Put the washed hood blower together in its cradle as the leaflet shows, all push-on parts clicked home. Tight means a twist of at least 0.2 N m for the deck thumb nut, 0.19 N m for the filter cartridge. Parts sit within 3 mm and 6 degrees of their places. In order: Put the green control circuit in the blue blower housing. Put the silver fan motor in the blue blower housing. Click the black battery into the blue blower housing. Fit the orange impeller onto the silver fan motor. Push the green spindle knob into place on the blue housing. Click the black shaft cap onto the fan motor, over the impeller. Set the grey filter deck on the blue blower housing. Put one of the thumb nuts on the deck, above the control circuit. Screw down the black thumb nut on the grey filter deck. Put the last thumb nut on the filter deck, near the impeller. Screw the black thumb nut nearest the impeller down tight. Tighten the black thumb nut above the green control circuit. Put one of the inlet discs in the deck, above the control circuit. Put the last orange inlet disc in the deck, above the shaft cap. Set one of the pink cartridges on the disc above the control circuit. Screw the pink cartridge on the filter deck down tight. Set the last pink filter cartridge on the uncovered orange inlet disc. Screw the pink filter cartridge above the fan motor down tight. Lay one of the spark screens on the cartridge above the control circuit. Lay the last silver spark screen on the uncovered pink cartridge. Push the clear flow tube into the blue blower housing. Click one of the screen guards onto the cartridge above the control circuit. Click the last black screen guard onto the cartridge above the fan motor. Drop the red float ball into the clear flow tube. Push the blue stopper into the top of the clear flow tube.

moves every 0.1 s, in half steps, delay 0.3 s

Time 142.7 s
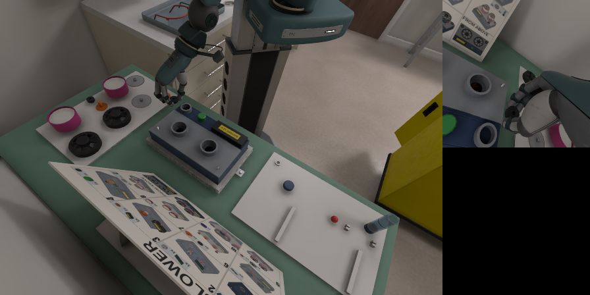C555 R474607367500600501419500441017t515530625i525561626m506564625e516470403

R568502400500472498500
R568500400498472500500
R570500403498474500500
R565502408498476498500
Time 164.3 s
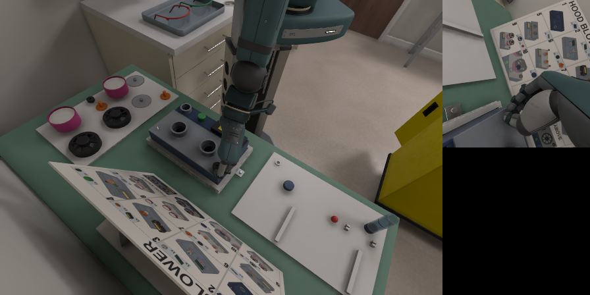C555 R509616318477597503487500401007t519538622i522555624m507564625e533482373

R482498503495528482500t500527487m498485493
R482498503495528482500
R482498505493530482500
R482498505493530482500
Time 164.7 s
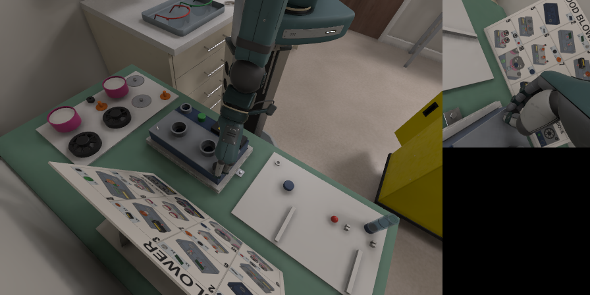C555 R509616318486599504475500403008t519537623i522555624m508564625e532482374

R484498507493528484500
R484498509491528484500
R484500509489530484500
R484500511489530484500
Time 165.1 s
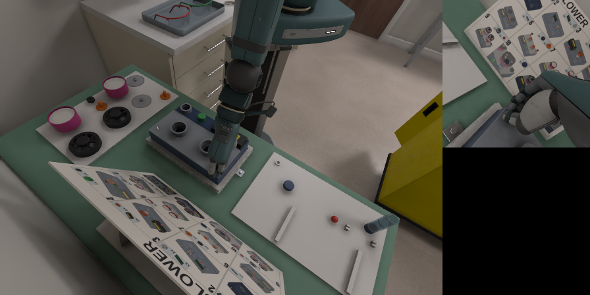C555 R508616317500600500456500410007t522538623i522555624m507564624e531482374

R484500511489530484500
R485500513489530484500
R485500513487530483500
R485502517485530483500
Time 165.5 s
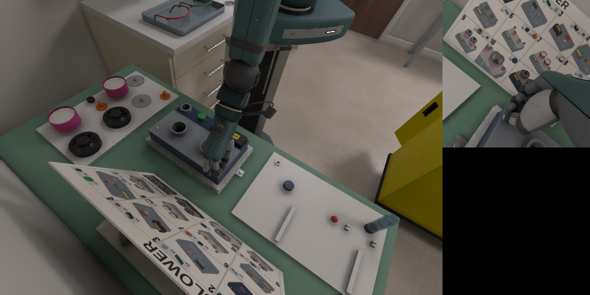C555 R508616317510599491439499421007t522538623i522555624m507564624e530482374

R489500520485530483500t495516492i499487495m499486495
R489500520487524485500
R491500518492514492500t494517491m499485494
Rt493520490i497485493m499485494
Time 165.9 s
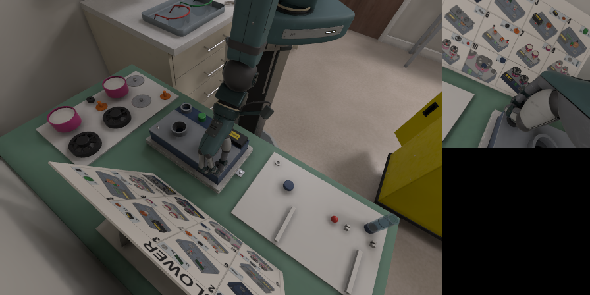C555 R507616317517596479426498433000t525548619i521553624m507561623e529483374

R497500514
hold
Rt492522489m498486494
Ri492485494m498486494
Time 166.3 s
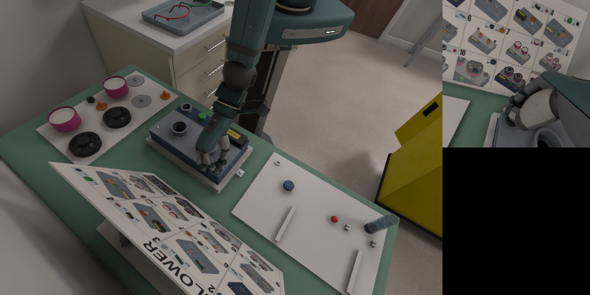C555 R506616317520593470419499441000t528546620i526553625m507559624e528484374

R500498502500500500500
Ri493484493
Rt492523488i496482492m499485493
hold
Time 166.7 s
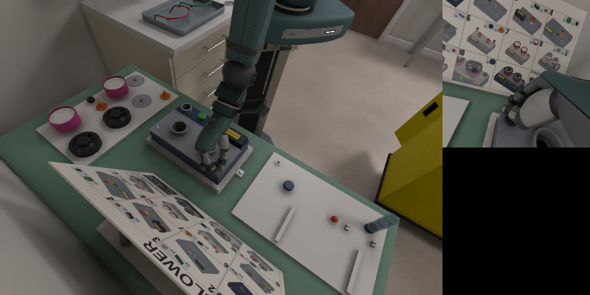C555 R506616317520593470419499441000t529546620i525554625m506558624e528484374

R500500502500500500500
hold
R500500502i493484492
Rt492523487i493484493
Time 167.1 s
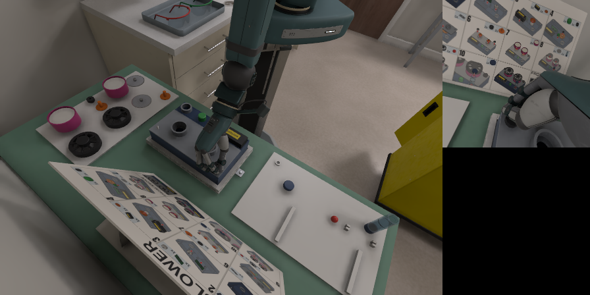C555 R506616317520593470419498441000t528546621i527553626m506557624e528484374

R500500500500500500500i493485493
Rt492522486
Rt493520486i493485493
Rt494517488
hold
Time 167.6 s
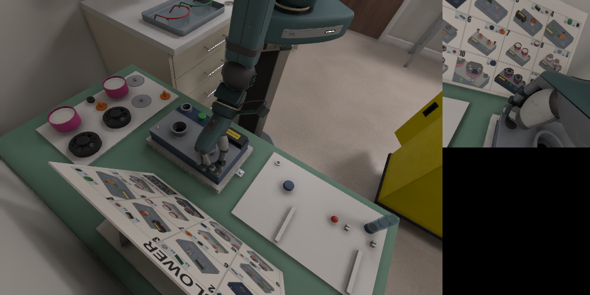C555 R505616316520593469420498441000t526548620i525555626m506554623e528484373

Rt495515490i501485494
Rt495514490
R506500510t496511492i503488495m500492496
R505500518502502498500t494496498i504498499m500501499
R505500520504502498500t491477504i506515503m500512502
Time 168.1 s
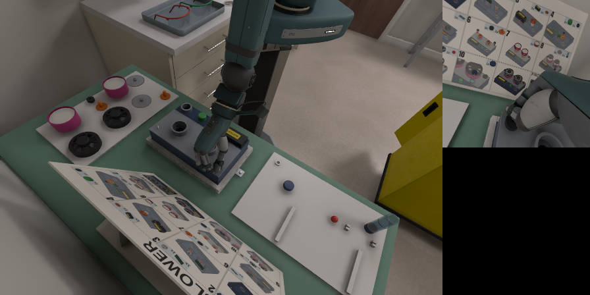C555 R505616316520593469420498441000t525550617i516553625m506553622e528484373

R507502518t490470505i503521503m500517503
R506502512502500498500t490468506i502520502m500515502
Rt490472506i502510500m500508501
R502510500508490504500t490477506i502501499m500502501
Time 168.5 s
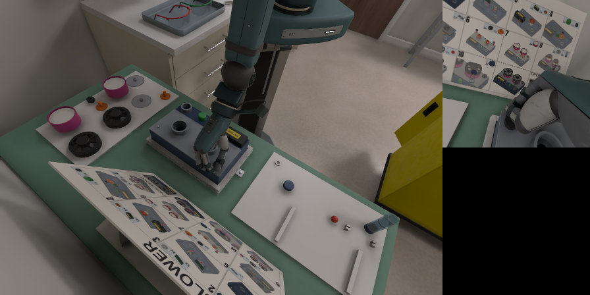C555 R505616317520593470419499441000t525547616i520556626m506557623e528484374

R506510500521468517500t489477506i501498499m500499500
R510512500531452527500t489479506i500498499
R510514500531446531500t488481505i500498499
R508516502527446531500
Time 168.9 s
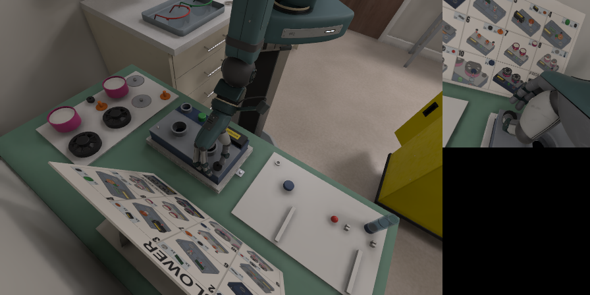C555 R505615318520594472420499439026t520531619i523574627m506571625e528482375

R508518506521446533500t486481504
R508520508517446535500
R506508498513444538500t499499500
R508500500509456530500t506508499i500499499
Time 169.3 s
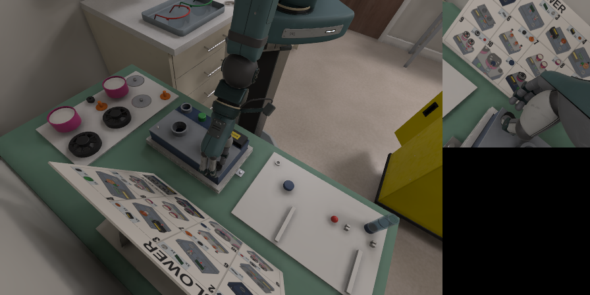C555 R507614317502600499452500412029t517526623i524571626m506570625e531481375

R506498500503478516500t508510499
Ri500498499
R500500498
Rt501502500
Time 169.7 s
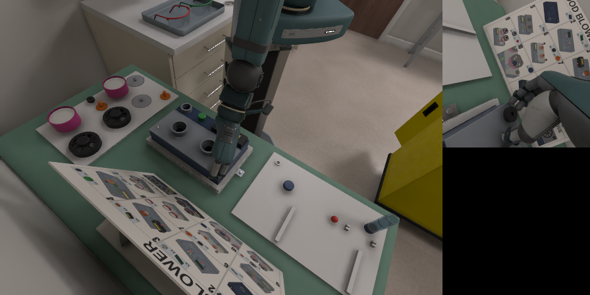C555 R507616318479598503484500401039t510517625i524572626m506570625e532482374

Rt500505500i500496500m500496500
hold
Rt500505500i500496500m500496500
Rt500505500i500496500m500495500
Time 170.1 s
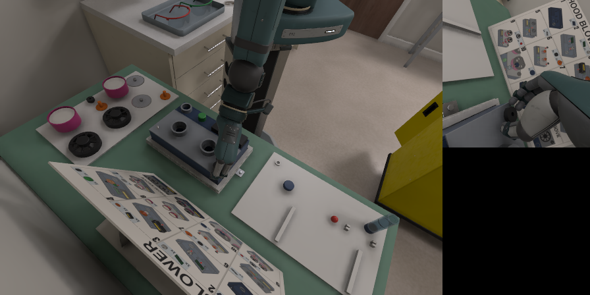C555 R507616318477597503486500401032t515523624i524570625m506570625e532482374

Rt500499500i500496500
Rt500499500i500496500m500495500
Ri500496500m500495500
Ri500495500m500498500
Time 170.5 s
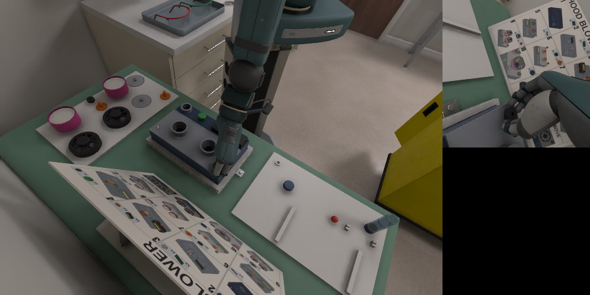C555 R507616318477597503486500401021t515527625i524564625m506563625e532482374

R500500500500504496500t501506499i500499500m500498499
R498500502498514488500t502520494i499493497m500493496
R496500502497524484500t503532488i498488494m499487493
R496500500495526482500t503528490i498488495m499487494
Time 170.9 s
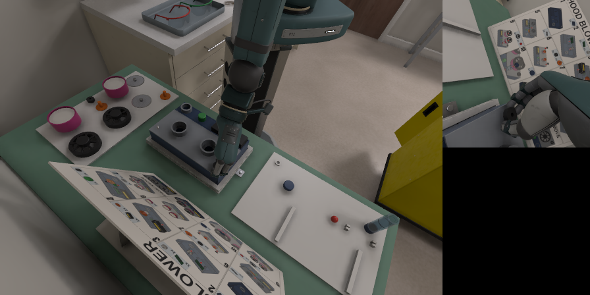C555 R507616318478597503485500401021t515526625i524561626m506561626e532482374

R496500500495526482500t503524492i498490497
R494498502493528482500t504525491i498490496
R494498502493528482500t505529489i498489496m500485493
R494500502493526484500t506532487i497487495m499484493
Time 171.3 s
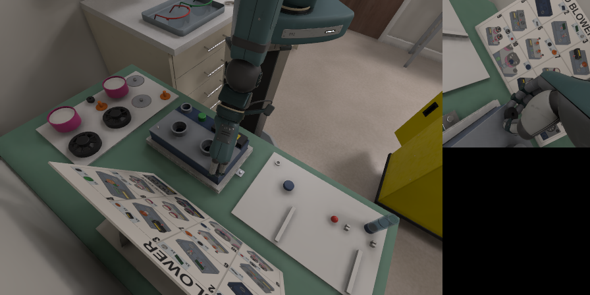C555 R507616318490599503470500405016t514529624i524559624m506561625e532482374

R496500504491526484500t508533486i497487495m499483492
R496500504489528484500
R494500504489528484500i497485494
R494500504489526486500
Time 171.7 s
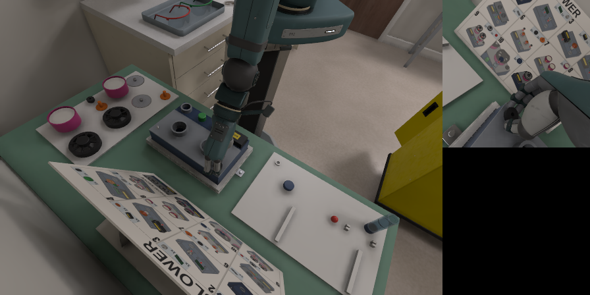C555 R507616318504600497449500414015t511530623i524559625m505561625e530482374

R494500504487526485500
R494500504485528483500t512531487m500483492
R496500506485528483500
R496500506483528485500
